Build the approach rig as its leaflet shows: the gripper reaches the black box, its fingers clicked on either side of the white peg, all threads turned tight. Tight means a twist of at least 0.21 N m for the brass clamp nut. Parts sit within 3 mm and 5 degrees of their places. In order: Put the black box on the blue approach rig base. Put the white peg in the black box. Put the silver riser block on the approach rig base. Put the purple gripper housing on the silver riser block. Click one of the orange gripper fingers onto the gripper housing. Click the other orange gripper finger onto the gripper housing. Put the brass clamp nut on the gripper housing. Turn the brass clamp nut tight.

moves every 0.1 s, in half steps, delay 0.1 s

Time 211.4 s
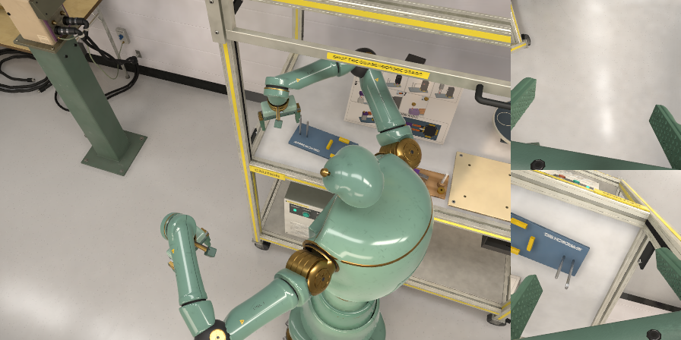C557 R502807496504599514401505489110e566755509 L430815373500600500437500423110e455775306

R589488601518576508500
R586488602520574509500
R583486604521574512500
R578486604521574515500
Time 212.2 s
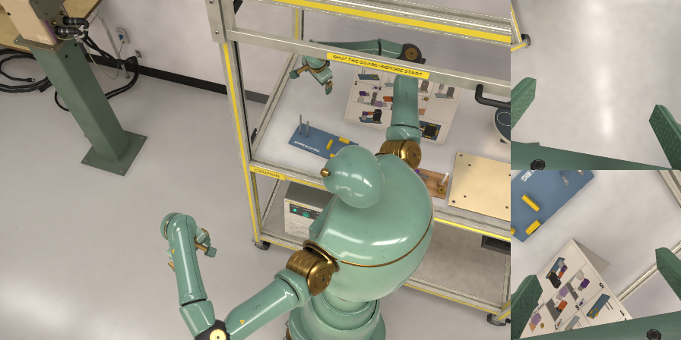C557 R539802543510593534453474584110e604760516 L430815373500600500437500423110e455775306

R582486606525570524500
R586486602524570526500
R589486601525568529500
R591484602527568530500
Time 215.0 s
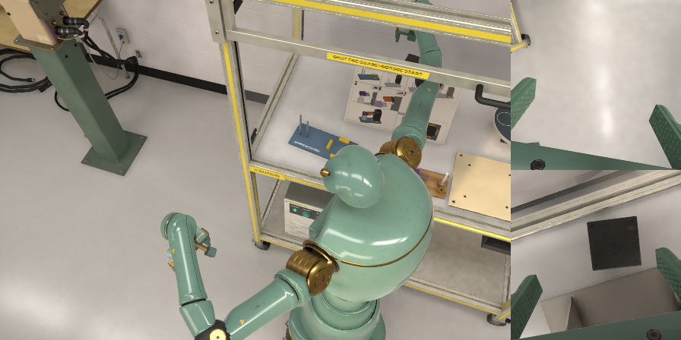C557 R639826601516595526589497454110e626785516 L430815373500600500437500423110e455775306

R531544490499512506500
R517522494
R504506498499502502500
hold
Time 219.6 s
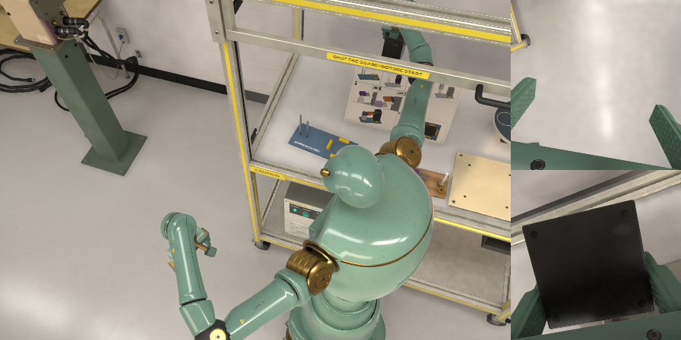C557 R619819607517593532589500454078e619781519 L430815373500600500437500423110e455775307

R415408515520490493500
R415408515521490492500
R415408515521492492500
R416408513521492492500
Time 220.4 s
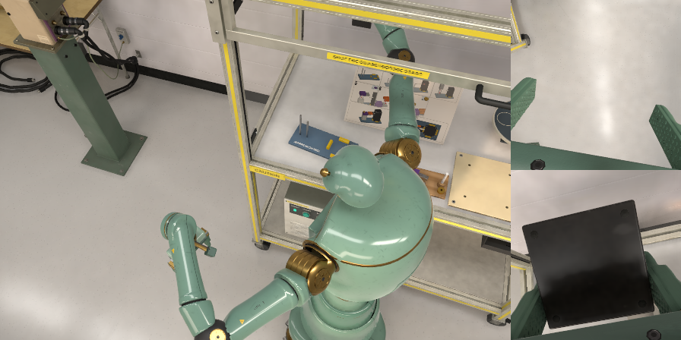C557 R584782614522578559594501465078e597765519 L430815373500600500437500423110e455775307

R495490501503498499500
hold
hold
hold
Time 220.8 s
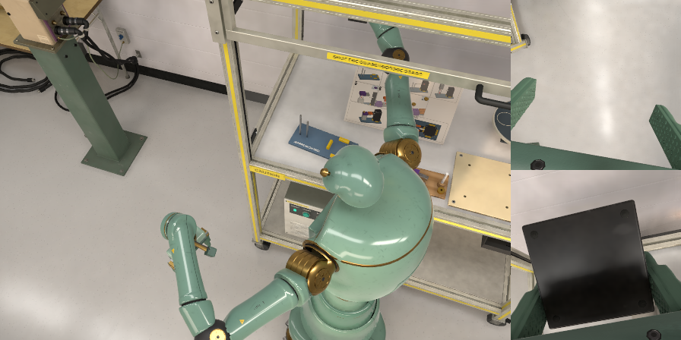C557 R581779615522576561594500466078e594764519 L430815373500600500436500423110e455775307

hold
R479506473496480500500
R455516446489458498500
R437524419489438498500
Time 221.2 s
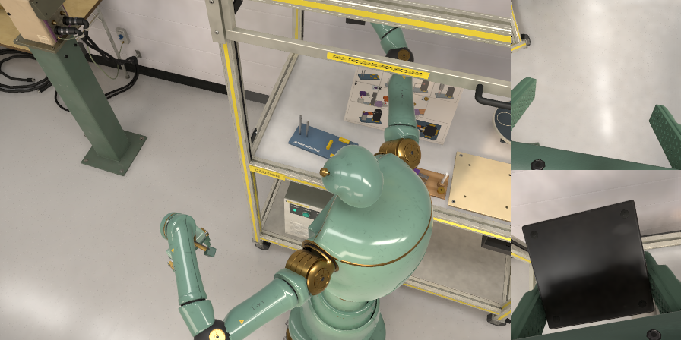C557 R577780611516577561597499476078e598764519 L430815373500600500436500423110e455775307

R422530401488424500500
R415534392490416497500
R416536390492412490500
R423538387490408485500
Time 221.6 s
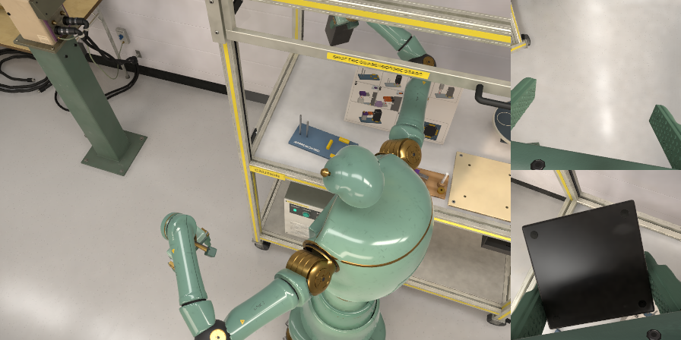C557 R560787590484582555595497532078e617771517 L430815373500600500437500423110e455775307

R431540385488406477500
R441540387488404470500
R448538388486404469500e482484503
R449540386486402473500e479484504
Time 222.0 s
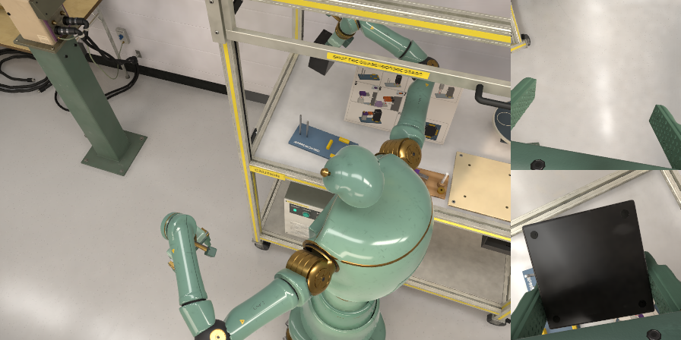C557 R546796567469590530550488586078e620775517 L430815373500600500437500423110e455775307

R450540384485402482500e478492506
R450542384487410487500e478496506
R450542384489420491500
R449542386491432495500
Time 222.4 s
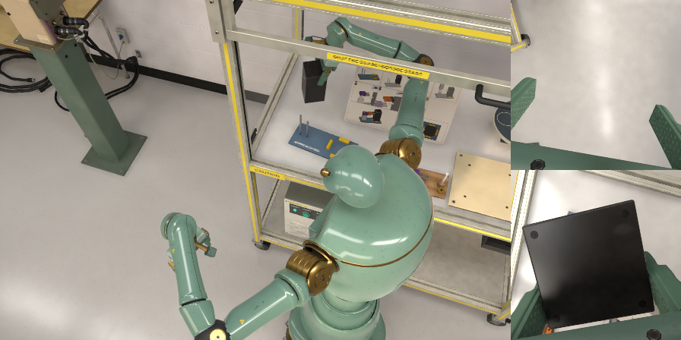C557 R535805543472596500483495598078e615773518 L430815373500600500436500423110e455775307

R450544387493444496500
R452546393495458497500
R452546395497468498500
R452546395498472499500e452494507
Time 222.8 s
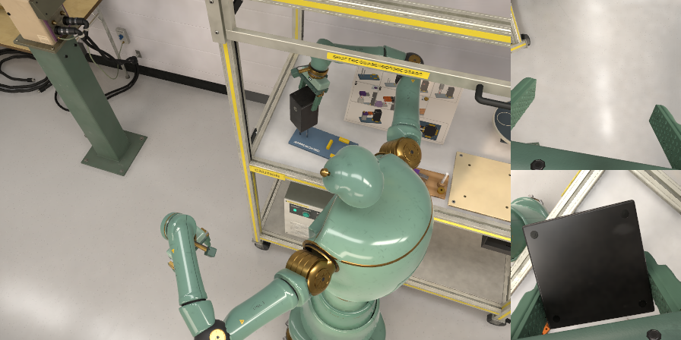C557 R523815519477596486447500585078e608773520 L430815373500600500437500423110e455775307

R451544397499474502500
R451544394497474501500
R453544398497474501500
R461536417497480501500
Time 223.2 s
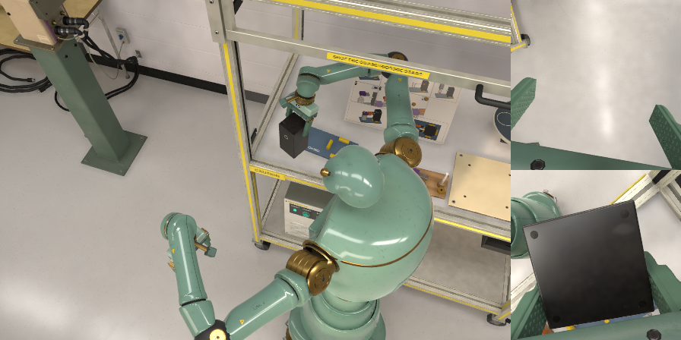C557 R513825497481597482431500573078e596772522 L430815373500600500437500423110e455775307

R473524440497486501500
R487512467499492502500
hold
hold
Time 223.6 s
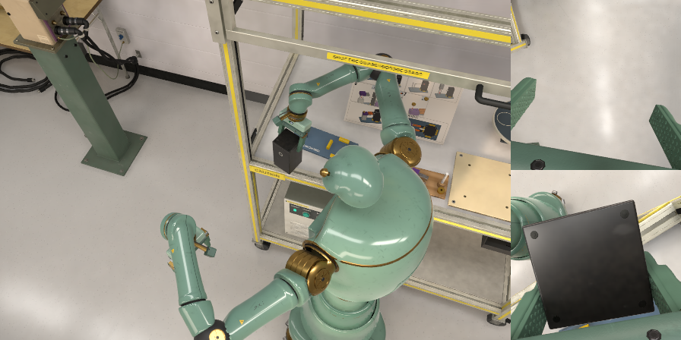C557 R507830487482596480425500566078e585773522 L430815373500600500436500423110e455775307

hold
hold
R500498500499500502500
B501501499
B502503493
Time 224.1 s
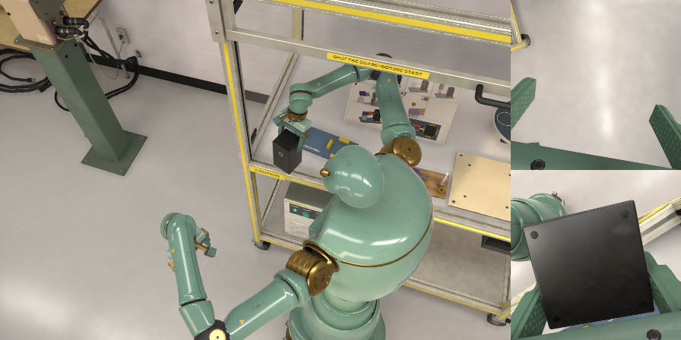C557 R507830487481596480425500566078e585773522 L430815373500600500436500423110e455775307

B504506485
B507510478
B509514471
B511517463
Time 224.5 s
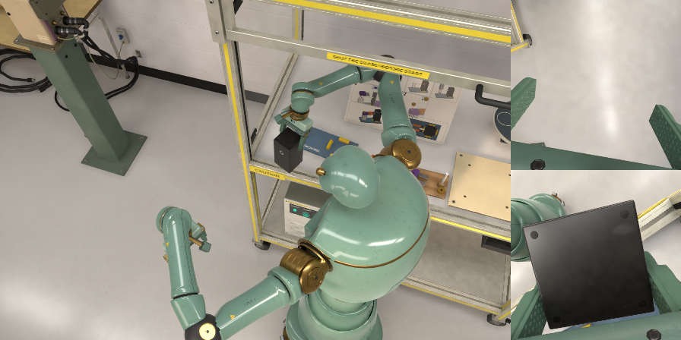C557 R508830489480596481429500570078e588773520 L425815378500600500433500426110e448775310

B513519456
B516522449
R500498500 B518525444
R500498500498500499500 B520528437
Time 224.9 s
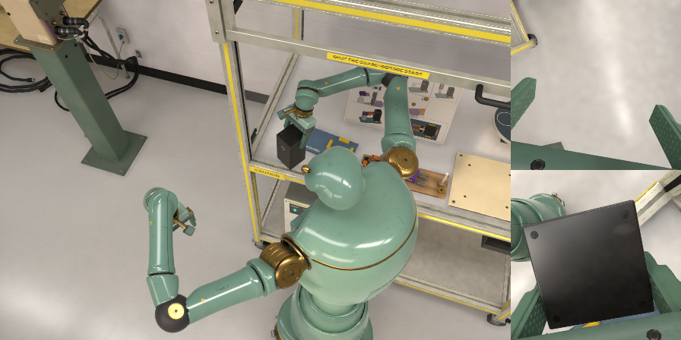C557 R512830492478596484439499579078e594773513 L414815395500600500423500436110e429775323

B521530433
B523532429
B525533424
B526534422
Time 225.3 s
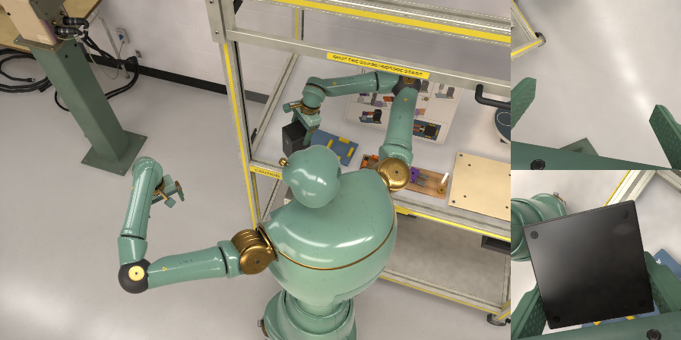C557 R517830497475596488457500590078e602773501 L401815422500600500411500454110e402775347

B526535420
B526536418
B527536416
B527536417
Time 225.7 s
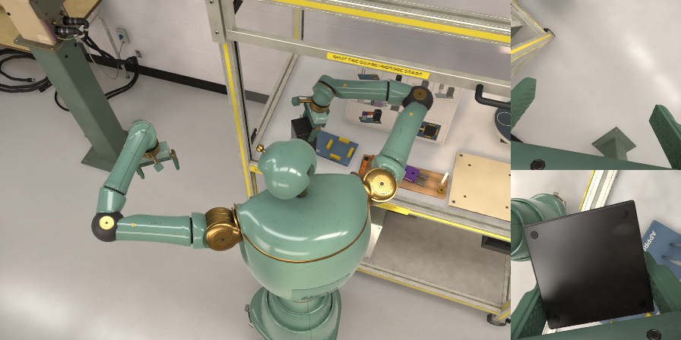C557 R525830501473596494481500598078e608773484 L394815457500600500403500477110e377775384

B527536418
R500498500 B527536419
B526535421
B525534422
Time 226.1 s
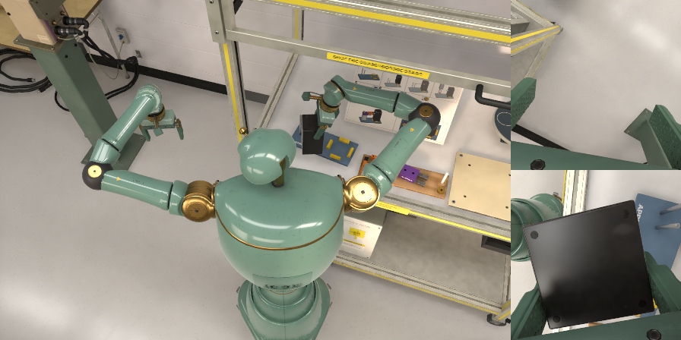C557 R534830503472596501505500600078e610773466 L396815493500600500400500501110e361775426

B524532426
B522530431
B520528436
B519526441
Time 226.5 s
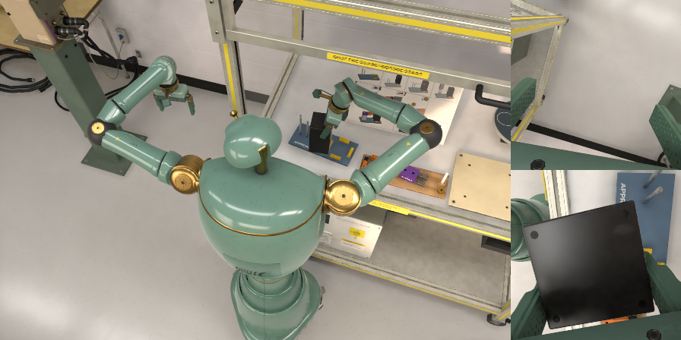C557 R542830503473596507527500596078e607773450 L405815523500600500403500523110e356775467

B517524447
B515522452
B512518460
B511515466
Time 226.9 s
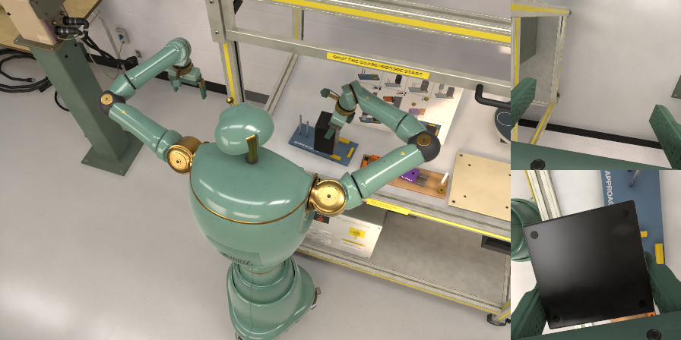C557 R547830502475596511541500591078e604773439 L415815543500600500407500538110e359775496

B508511474
B505508482
B503505490
hold
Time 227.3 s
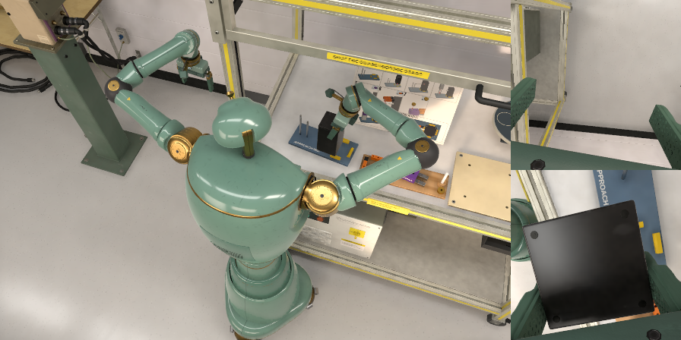C557 R550830502475596513548500588078e601773433 L421815551500600500410500544110e362775511

hold
hold
hold
hold
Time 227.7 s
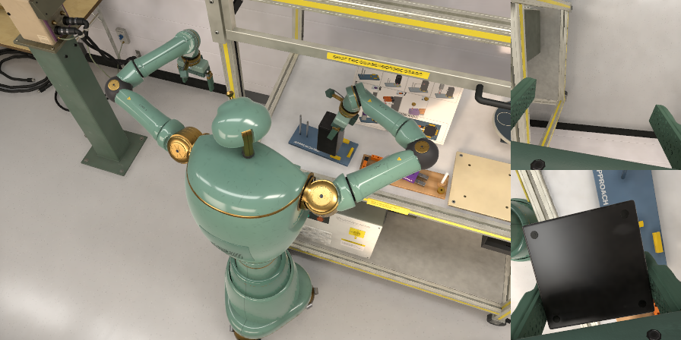C557 R550830501476596513548500588078e601773433 L421815551500600500411500545110e362775512

R514520515
R529544529
R540560538
R543562541502500501500
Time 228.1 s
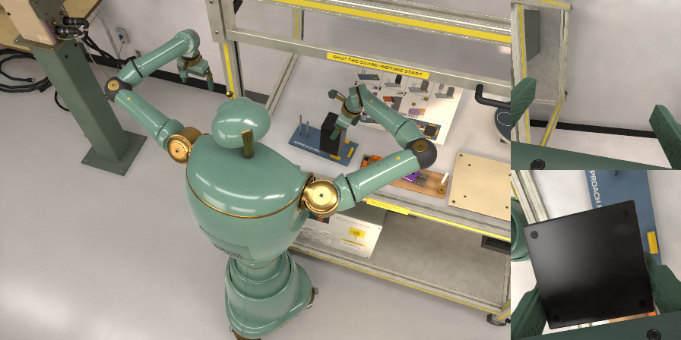C557 R553836506475596513548501588078e601776435 L421815551500600500410500545110e362775512

R539560539
R534550534502502501500
R524538526
R516524516
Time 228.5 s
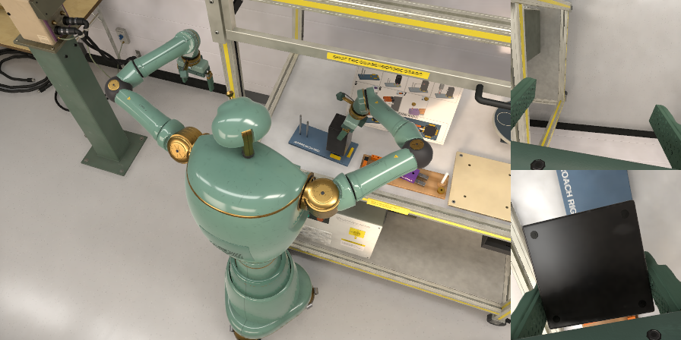C557 R562849513475596513548501588078e601783440 L421815551500600500410500545110e362775512

R509516508
R502516501
R498518499
R498518499
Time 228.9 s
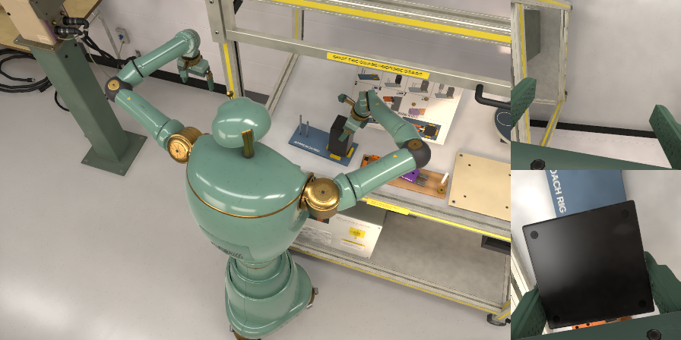C557 R563853515475596513548501587078e600785441 L421815551500600500411500545110e362775512

R501518498
R500514500
R500506500
hold
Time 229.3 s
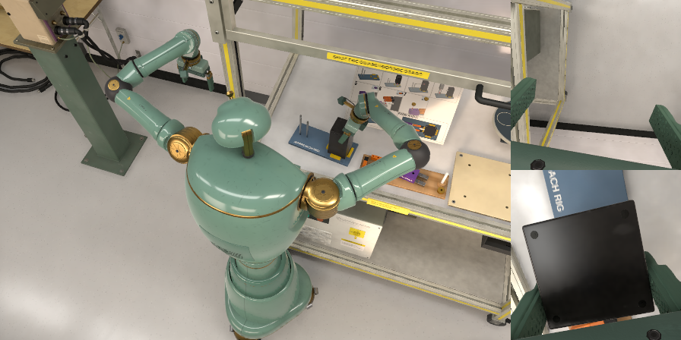C557 R563856515475596513549501587078e600787442 L421815551500600500410500545110e362775512

hold
R498504499500500500520
R498500499
hold
R501490498
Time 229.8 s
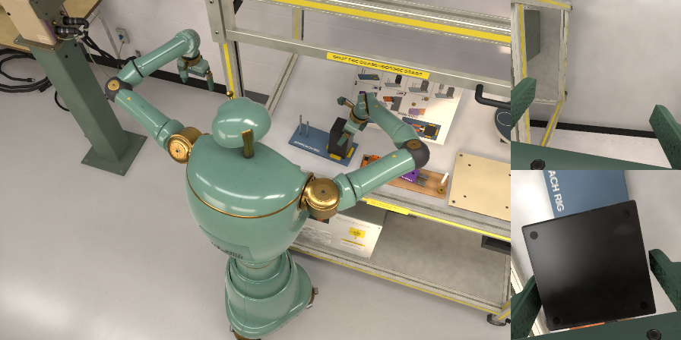C557 R563857515475596513548501587098e600787442 L421815551500600500410500545110e362775512

R501464498
R501432498500504500460
R514408492493518496460
R532406484485536489462
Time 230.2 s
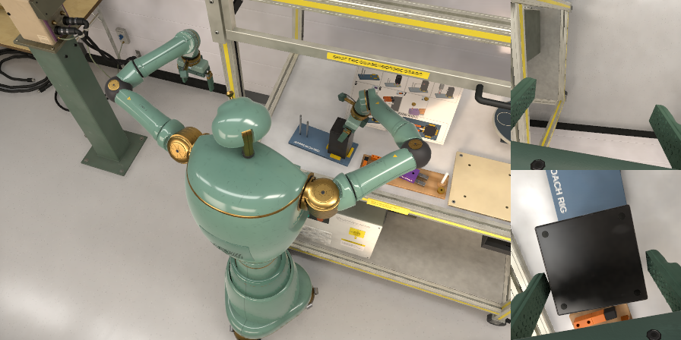C557 R563849515475596513550501587078e600784441 L421815551500600500410500545110e362775512

R557440473476562481500e492446490
R576488466469584477500e491460495
R585516462472592472500
R588524461476596465500
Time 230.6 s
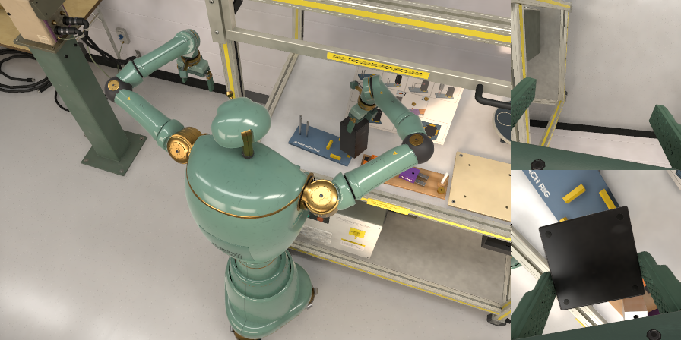C557 R577838509493600502587505550078e599772439 L421815551500600500410500545110e362775512

R586526460483596462500
R586526460489594459500
R587526458493594452500
R591530456498592448500
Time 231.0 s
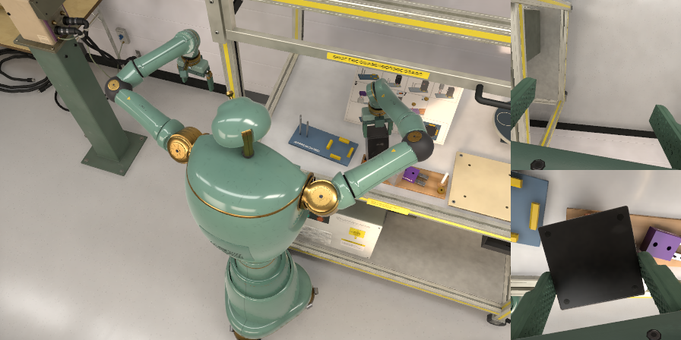C557 R595843500517598486596480482078e598772439 L420815551500600500410500545110e362775512

R586524460506588446500
R587524458513588443500
R588530457518584441500
R587526458522580439500
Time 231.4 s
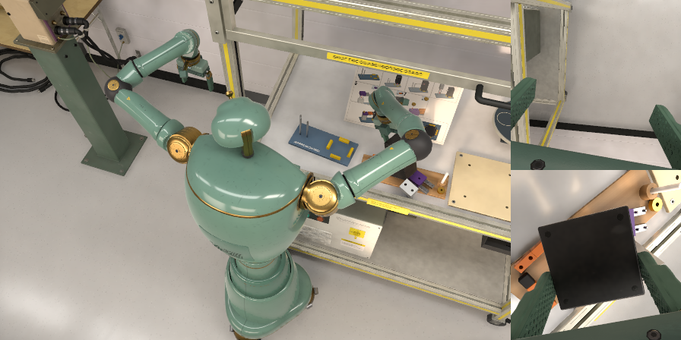C557 R611848493539588474558454433078e598773440 L420815551500600500410500545110e362775512

R585524457526574436500
R588534457533570431500
R595544454540566428500
R594552455542558432500
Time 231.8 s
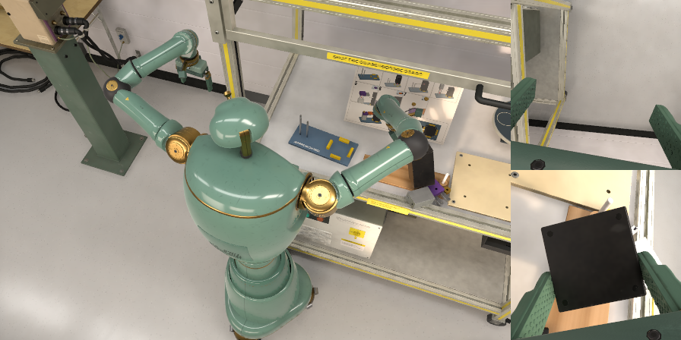C557 R628849485560569460488458410078e598778444 L419815551500600500410500545110e362775512

R576550461538544443500
R506504501500500500500
R506500501
hold
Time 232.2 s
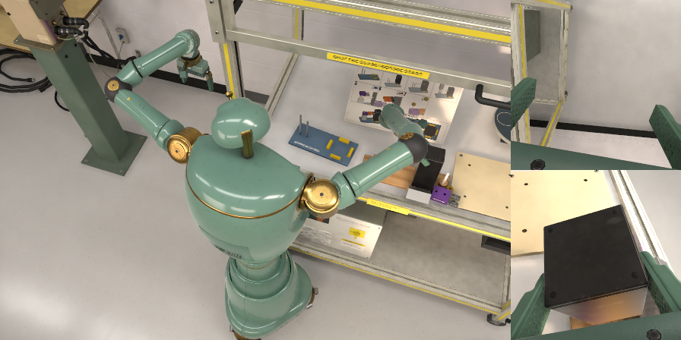C557 R637852480567558454460476412078e598782445 L421815551500600500411500545110e362775512

hold
L499500497
hold
R499500502
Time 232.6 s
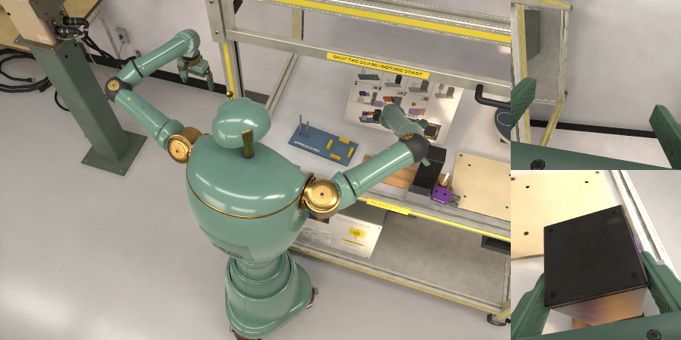C557 R638852481568558454460477411079e598782445 L421815551500600500411500545110e362775512

R500488504
R499474509
R496456514503500499500
R492442521504502498500
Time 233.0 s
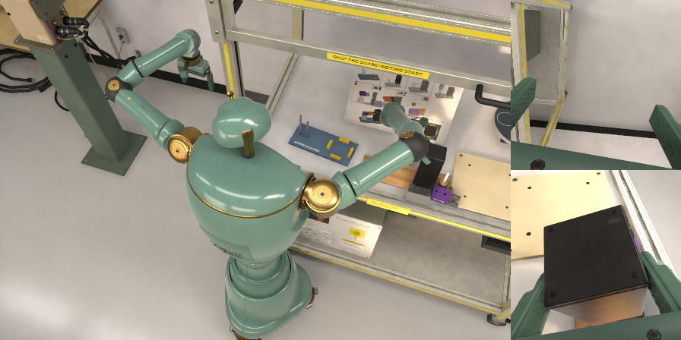C557 R638850482567558455460477411079e598780445 L421815551500600500410500545110e362775512

R476438541515508495500
R456446562529512494500
R450464561523490516500
R455484548506460541500
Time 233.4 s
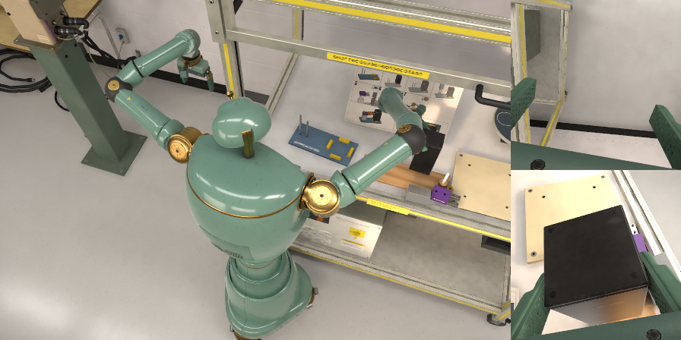C557 R633838491567562458455489411079e595774448 L421815551500600500410500545110e362775512

R464498534497440552500
R471504525496432551500
R471506525498424547500
R470504524501422542500
